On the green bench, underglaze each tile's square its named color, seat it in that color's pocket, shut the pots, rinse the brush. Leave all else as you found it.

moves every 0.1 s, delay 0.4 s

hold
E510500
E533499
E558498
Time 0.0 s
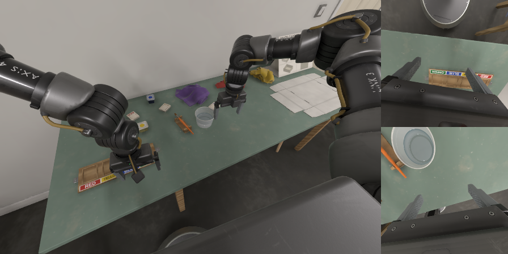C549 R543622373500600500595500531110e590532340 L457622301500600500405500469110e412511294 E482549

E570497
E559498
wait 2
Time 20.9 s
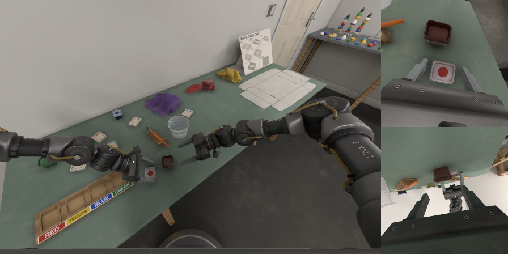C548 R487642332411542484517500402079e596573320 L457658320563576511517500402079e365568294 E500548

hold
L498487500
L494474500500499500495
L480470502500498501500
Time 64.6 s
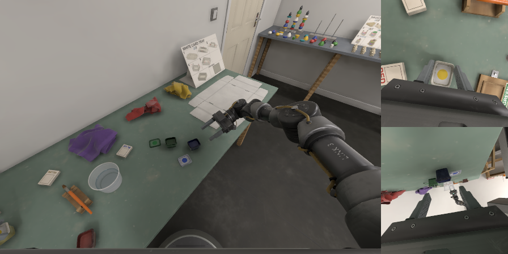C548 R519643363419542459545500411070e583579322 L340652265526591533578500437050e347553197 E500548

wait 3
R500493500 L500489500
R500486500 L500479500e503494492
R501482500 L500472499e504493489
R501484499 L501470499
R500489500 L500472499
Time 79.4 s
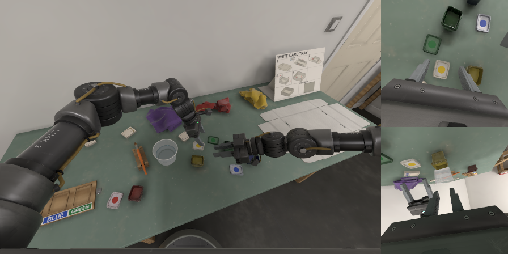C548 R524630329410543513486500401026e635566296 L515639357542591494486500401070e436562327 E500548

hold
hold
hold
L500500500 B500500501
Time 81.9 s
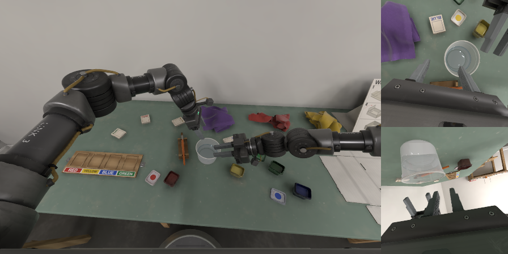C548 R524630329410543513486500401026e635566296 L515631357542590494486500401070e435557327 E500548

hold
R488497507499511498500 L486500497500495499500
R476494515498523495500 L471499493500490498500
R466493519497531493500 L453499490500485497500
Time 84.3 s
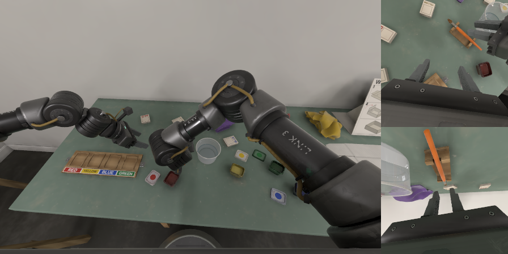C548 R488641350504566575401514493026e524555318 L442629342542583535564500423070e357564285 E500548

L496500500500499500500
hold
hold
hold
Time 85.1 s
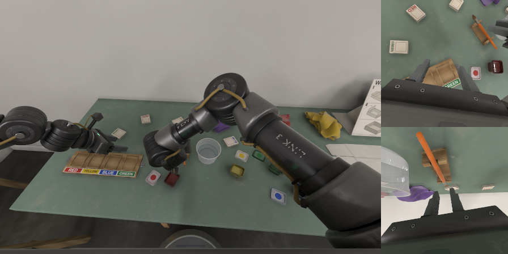C548 R488642350505566575401514494026e523556318 L425629338537582544577500436070e349563272 E500548

R501502500
R503512505
R504523510499501500500
R505528512
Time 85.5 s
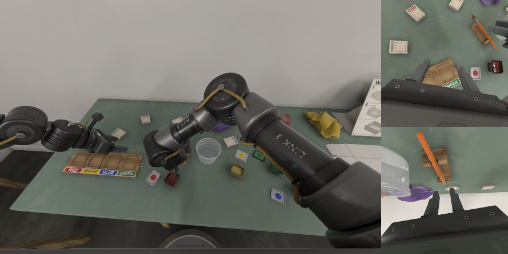C548 R488642350505566575401514494026e524556318 L425629338537582544577500436070e350563273 E500548

R504525511500500501500e510522502
R503521509e513523503
R502516507e513522502
R501510504e508514501
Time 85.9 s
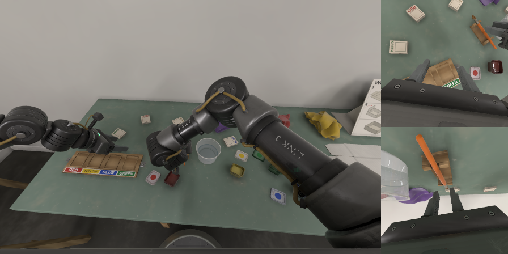C548 R489648353506567574401514495026e525561319 L425629338537582544577500436070e350563273 E500548

Re505506501
hold
hold
hold
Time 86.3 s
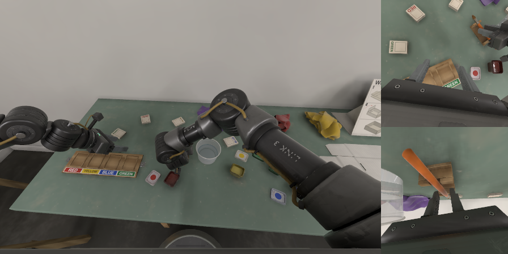C548 R490656357505566575401514495026e530569319 L425629338537582544577500436070e350563273 E500548

R500499500500500500474
hold
hold
hold
hold
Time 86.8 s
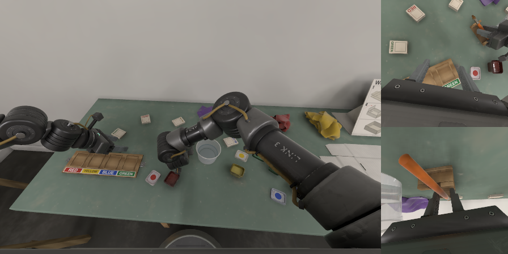C548 R490657357505566575401514494026e530569320 L425629338537582544577500436070e350563273 E500548

hold
hold
hold
R498488499 L502503514502494499505
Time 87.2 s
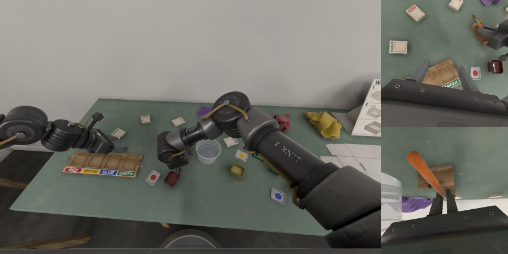C548 R490656357505566575401514494010e530569319 L425629338537582544577500436070e350563273 E500548

R497474499 L504506529504487498500
R496466500 L506510544505479497500
R496465499498502501500e494469501 L507512553506474497500e523514535
R496467492493508503500e490461499 L507513559508472497500
R498471485486514506500e491454497 L506513560509471498500
R500477478481520509500e496456497 L505513559509471499500
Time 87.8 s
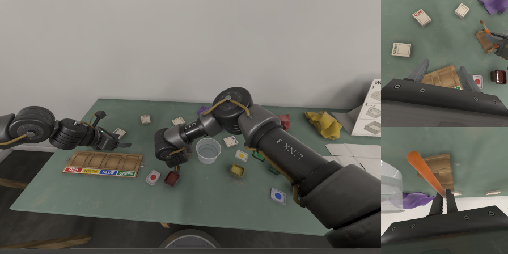C548 R489648357505566575401514494010e530564320 L426631348531579553586500449075e353566279 E500548

R501482474478523510500e502458497 L506513559509471499500
R500484472476524512500e507461498 L506511560509471500500
R500487472476523512500e515474502 L506513555508472501500
R499489471476523513500e524483506 L505511546507476502500
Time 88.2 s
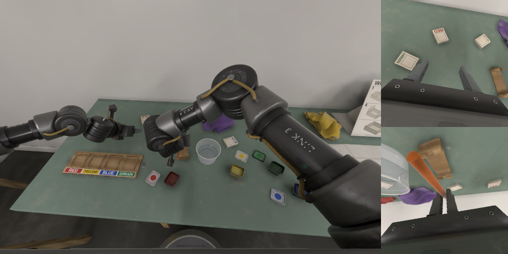C548 R488636351511578562401506510010e527546320 L429637372510572569599500486075e366574295 E500548

R498490471476524514500e528490508 L503508535506481502500
R496491471477524516500e535498511 L501503520504489501500
R495492470478524517500 L500501507502495500500
R495494471480523518500
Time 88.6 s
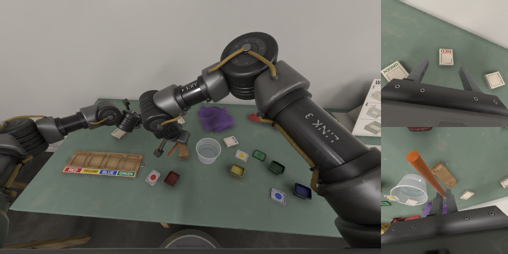C548 R488630340512595530409498541010e532535320 L431642394482564575597500523075e387582309 E500548

R494496472480523519500
R494498474482523521500
R494500475484523522500
R494501475486523523500
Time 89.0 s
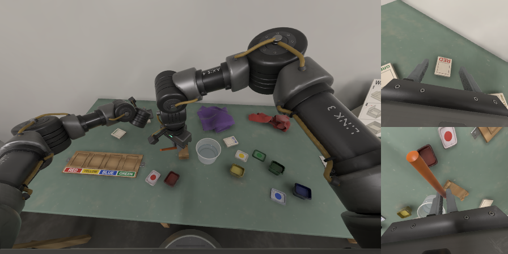C548 R486627328494600499428496569010e548537325 L431643399474562574594500533075e394584312 E500548

R493502476487523524500
R493502478488522524500
R494501481490520521500
R497500488494513513500
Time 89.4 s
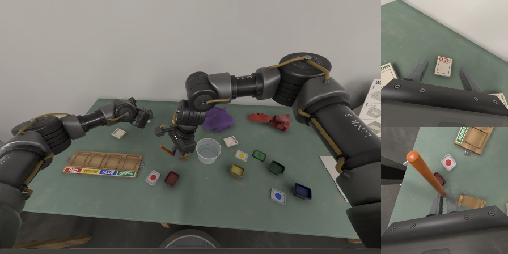C548 R483626318462591484454496589010e570552327 L431643399474562574594500533075e393584312 E500548

hold
hold
R499501500500500500500
hold
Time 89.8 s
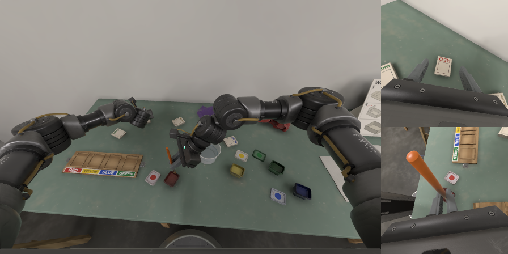C548 R481627310435575487480500598010e587570323 L431643399474562574594500533075e393584312 E500548

hold
hold
hold
hold
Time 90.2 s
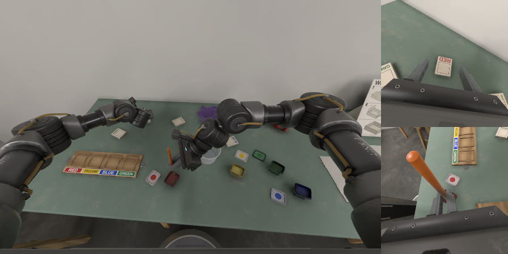C548 R481627310434574487481500598010e589571323 L431643399474562574594500533075e394584312 E500548

hold
hold
L500500501
hold
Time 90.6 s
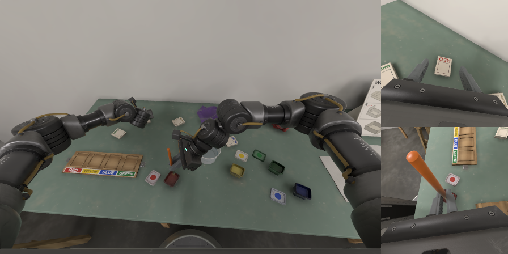C548 R481627310434574487481500598010e588571323 L431643399474562574594500533075e394584312 E500548

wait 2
R495506498 L500512505
R490513497 L500523510
R491520498 L499528512
R496522500 L498524511
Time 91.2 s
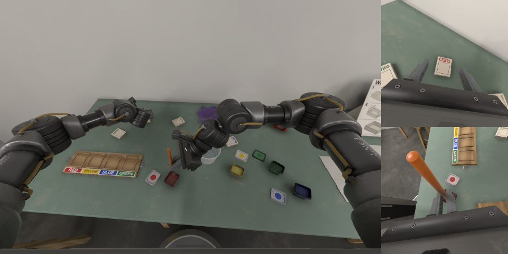C548 R481627310434574487481500598010e588571323 L431643400474562574594500533075e394584312 E500548

R499523500 L498521509
R500520499 L499515507
R501513499 L499508504
L499503501
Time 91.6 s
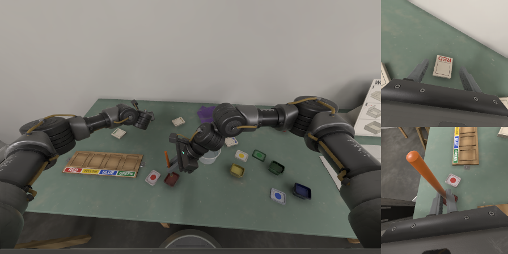C548 R478633309434574487481501598010e585576322 L431652403474562574594500533075e398586313 E500548

hold
hold
L500500500500500500460
L500500500500500500460
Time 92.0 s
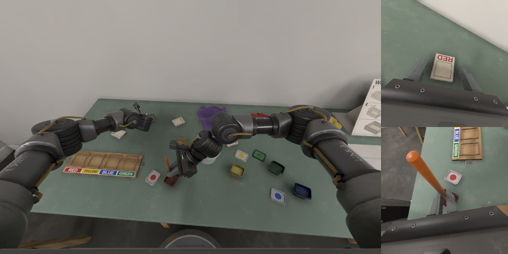C548 R478640309434574487481500598010e585581321 L430657406474562574594500533075e401588314 E500548

L500500500500500500460
L500499500500500500460
L500499500500500500460
L500499500500500500490
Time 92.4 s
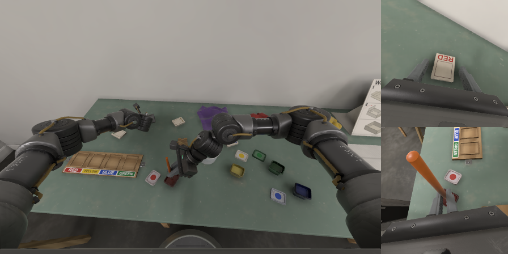C548 R478640309434574487481500598010e585581321 L430657406474562574594500533075e401588314 E500548

L500500499500500500490
L500500499500500500490
hold
L500499500
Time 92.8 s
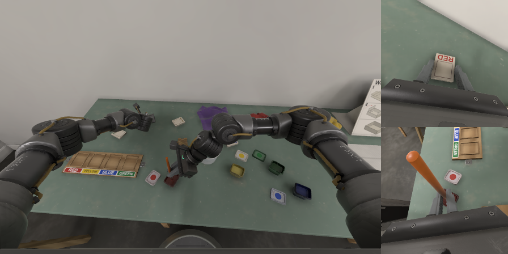C548 R478640309434574487481500598010e585581321 L430657406474562574594500533051e401588314 E500548

hold
hold
hold
hold
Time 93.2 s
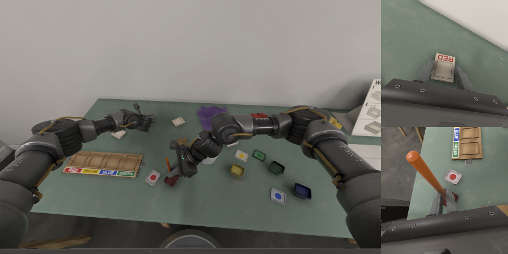C548 R478640309434574487481500598010e585581321 L430657406474562574594500533051e401588314 E500548

hold
hold
hold
hold
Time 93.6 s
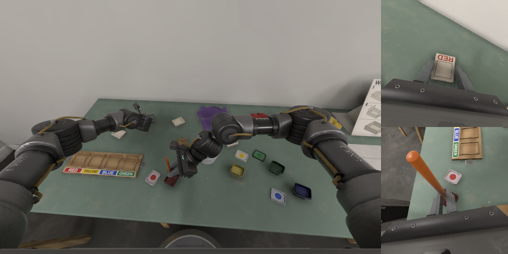C548 R478640309434574487481500598010e585581321 L430657406474562574594500533051e401588314 E500548

hold
hold
hold
R500488500 L501488500500501500500
